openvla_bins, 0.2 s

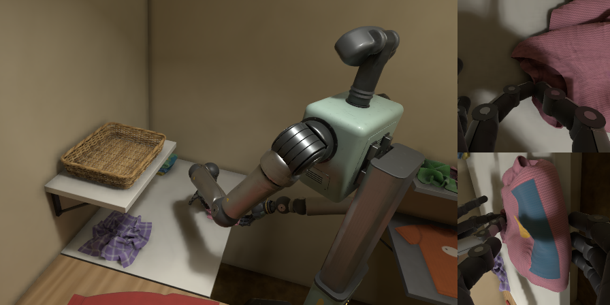R 39 279 1441, -86 22 46, 40 84 36, 70, tips 0 -44 145, 23 43 147, 0 43 147, -23 47 146. L -103 252 1456, -11 74 67, 91 34 -23, 0, tips 0 9 146, 23 -78 145, 0 -5 147, -23 -78 145. Base. Camera 1833, 13 -84 -53

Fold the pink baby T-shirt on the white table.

131 128 127 128 128 128 142 128 128 128 128 128 128 128 128 128 128 128 128 126 126 130 128 128 131 1 128 128 128 128 128 128 128 128 128 128 128 128 128 128 128
